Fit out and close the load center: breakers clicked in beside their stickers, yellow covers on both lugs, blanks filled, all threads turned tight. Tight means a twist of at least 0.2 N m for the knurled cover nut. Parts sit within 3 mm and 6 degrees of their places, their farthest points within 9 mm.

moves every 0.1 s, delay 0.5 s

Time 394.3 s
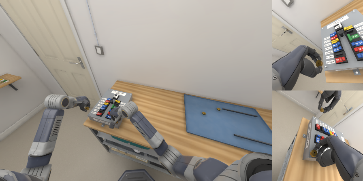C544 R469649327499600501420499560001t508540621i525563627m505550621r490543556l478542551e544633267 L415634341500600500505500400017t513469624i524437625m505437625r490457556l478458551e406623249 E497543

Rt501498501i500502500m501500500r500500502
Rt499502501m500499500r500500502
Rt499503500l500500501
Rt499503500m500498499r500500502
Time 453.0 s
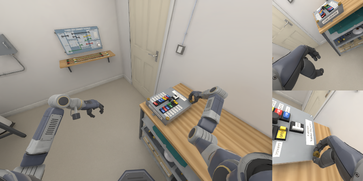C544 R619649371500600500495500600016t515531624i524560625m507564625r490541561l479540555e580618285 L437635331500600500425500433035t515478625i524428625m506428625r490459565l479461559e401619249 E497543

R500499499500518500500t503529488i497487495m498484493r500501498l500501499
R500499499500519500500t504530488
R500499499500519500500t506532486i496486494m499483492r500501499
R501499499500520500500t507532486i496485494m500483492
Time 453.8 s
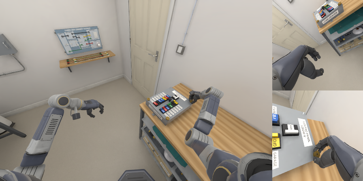C544 R619649371500600500524500597015t512531624i525559625m505563625r490542556l478542551e575621283 L437635331500600500425500433035t515478625i524428625m506428625r490459565l479461559e401619249 E497543

Rt511533486
R501499498500501500500
hold
hold
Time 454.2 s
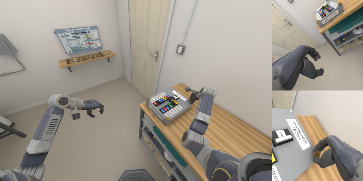C544 R619649371500600500549500587014t511531624i524559625m505563625r490543556l478542551e572622283 L437635331500600500425500433035t515478625i524428625m506428625r490459565l479461559e401619248 E497543

R502499498500507500500
R502499498500514500500t512533485i496484493
R502499498500517500500
R502499498500517500500
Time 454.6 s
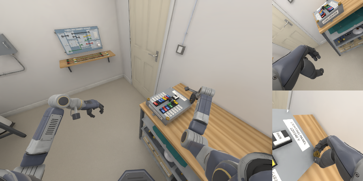C544 R619649371500600500551500586014t511532624i524559625m505563625r490543556l478542551e572622283 L437635330500600500425500433035t515478625i524428625m506428625r490459565l479461559e401619248 E497543

R502499497499517500500
R502499497499517500500
R502499497500518500500
R502499497500517500500
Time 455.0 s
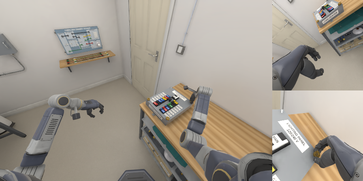C544 R619649371500600501564500577015t512531624i524559625m505563625r490543556l478542551e570622284 L437635330500600500425500433035t515478625i524428625m506428625r490459565l479461559e401619248 E497543

R502499496499511500500t515533484
hold
hold
R503499495500508500500t517533485m500481491
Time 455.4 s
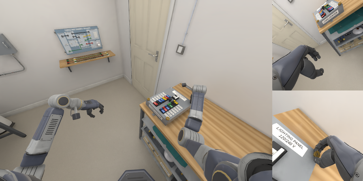C544 R619649371500600501580499559015t510532624i524559625m505564625r490543556l478542551e568621286 L437635330500600500425500433035t515478625i524428625m506428625r490459565l479461559e401619248 E497543

R503499494500514500500
R503499494499517500500
R503499494499516501500t518533485i496483493
R502499494499511501500
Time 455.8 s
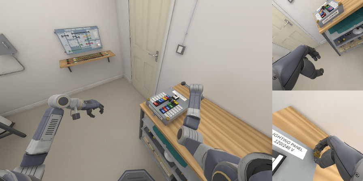C544 R619649371500600500585499552014t509532623i524559625m505564626r490543556l478542551e567620287 L437635330500600500425500433035t515478625i524428625m506428625r490459565l479461559e401619248 E497543

hold
Rt505530486i497482492m499477489
Rt492513494i498485494m499482492
R496498493t493509496m498487494
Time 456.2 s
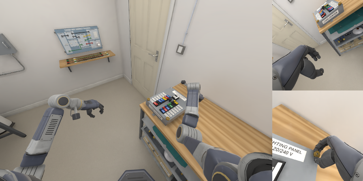C544 R619649371500600501594499535015t510532623i524559625m506564626r490543556l478542551e566618289 L437635330500600500425500433035t515478625i524428625m506428625r490459565l479461559e401619248 E497543

R495492495499496500500t490501500i498493497m497493496r500499502l500499501
R495485495499491500500t488482506i500506500m500507501r500499503l501498505
R494485496499488501500t489470508i501515501m500517503r500498508
R496490498499488501500t488471507i501516501m500518503r500499505l501498507
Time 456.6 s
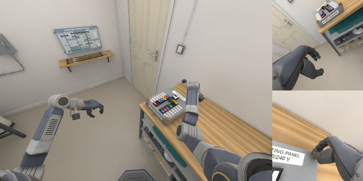C544 R620649371501600501595499530000t531553616i524556624m509556623r490543556l478542551e566617290 L436635330500600500425500433035t515478625i524428625m506428625r490459565l479461559e400619247 E497543

R499497500499487500500t493481503
R501500501500487500500r500500502l500499502
R501500499500487501500l500500501
R500499498500487501500r500500502
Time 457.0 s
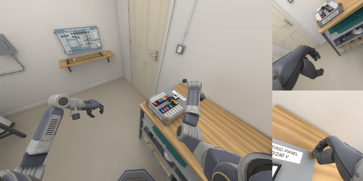C544 R620645371501600501592499540006t522540621i524561625m507561624r490541560l479540555e567618290 L437635330500600500425500433035t515478625i524428625m506428625r490459565l479461559e401619248 E497543

R500499498500487500500r500500502
R500499499500488500500
R500499500500488500500
R500500500501487500500
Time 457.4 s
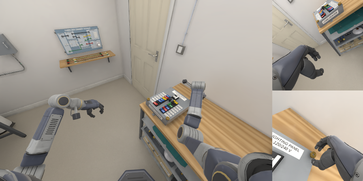C544 R620644371500600500582500557036t515521624i524572625m506573625r490540564l479539559e568619288 L437635331500600500425500433035t515478625i524428625m506428625r490459565l479461559e401619248 E497543

R499500499501487500500
R500499498500488500500
R500499499500488500500
R500499500500487500500
